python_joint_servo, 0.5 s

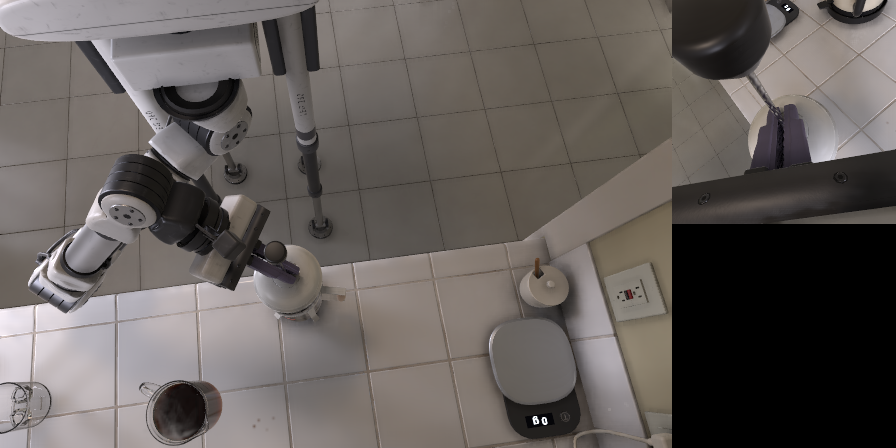R joints 50 78 -29 137 -73 96 -155, 548 106 282, 37 65 -67, 87 -49 1, 3. Torso joints 634. Camera 685 155 924, -29 4 -96, 13 99 0
arm.servo_j([0.877, 1.359, -0.508, 2.390, -1.280, 1.676, -2.700])
arm.gripper.move(0.003)
torso.move(0.634)

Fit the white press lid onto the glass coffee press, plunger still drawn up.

arm.servo_j([0.883, 1.343, -0.514, 2.401, -1.286, 1.676, -2.706])
arm.gripper.move(0.000)
